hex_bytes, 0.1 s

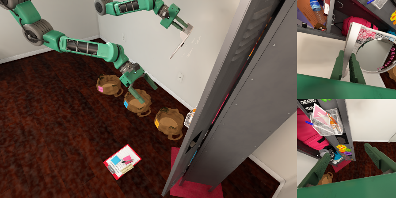R 39 543 576, 69 58 -43, -53 0 -85, 104. L 233 372 916, 84 42 -36, -41 91 10, 16. Base. Camera 1709, 5 71 70, 100 -7 0

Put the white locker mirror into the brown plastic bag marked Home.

8008008008008008000006FE8BA7E47CE7837EEFF7800800800
